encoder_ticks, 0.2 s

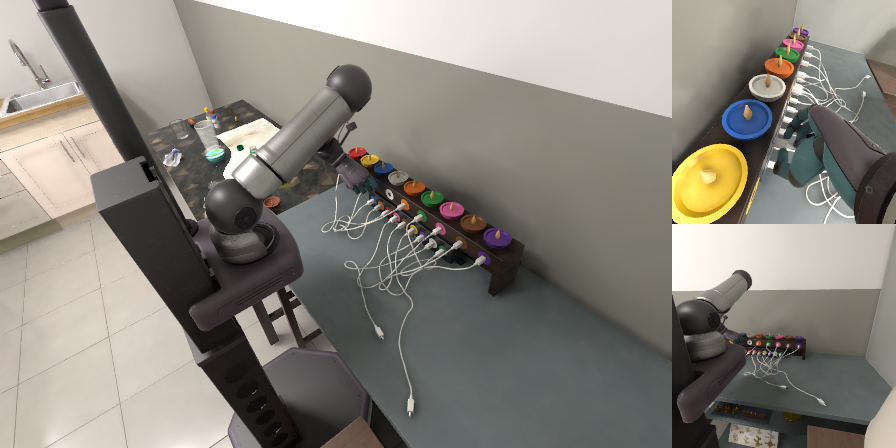R joints -2 66 49 98 90 -88 13, 522 159 106, 44 -2 -90, -5 -100 0, 8, tips 16 31 106, 18 63 108, 7 44 67, -10 42 58, -22 40 52. Torso joints 777. Base. Camera -40 -634 801, 35 67 -65, 82 -55 -13
2022,2801,2602,3158,3076,1052,2194,8,16,31,106,18,63,108,7,44,67,-10,42,58,-22,40,52,777,0,0,2048

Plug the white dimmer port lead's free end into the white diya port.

2029,2772,2621,3199,3100,1037,2216,9,17,30,106,18,63,108,6,44,73,-10,41,64,-22,39,55,777,0,0,2048
